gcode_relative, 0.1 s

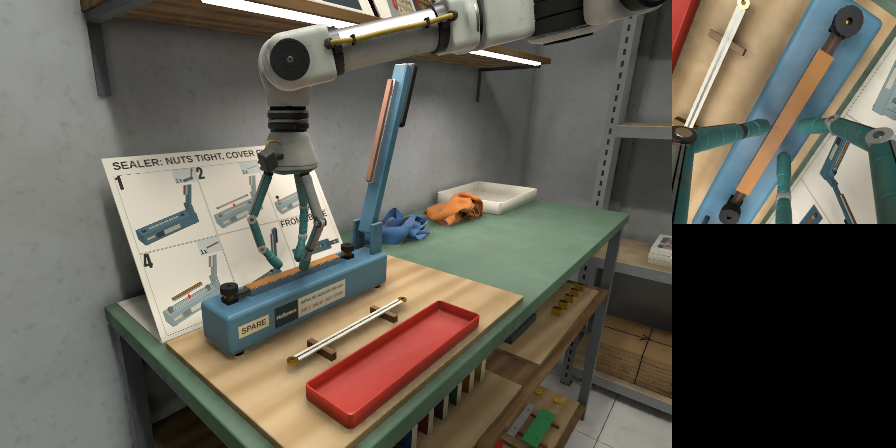R 651 -214 106, 0 0 -100, 100 -6 0, 34, tips 0 -23 199, 20 12 200, -20 11 199. Camera 198 204 342, 63 -73 -28, -76 -65 0

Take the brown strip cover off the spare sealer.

G91 G1 X-0.2 Y-1.2 Z-5.0 A0.0 B0.0 C0.0 S34.0
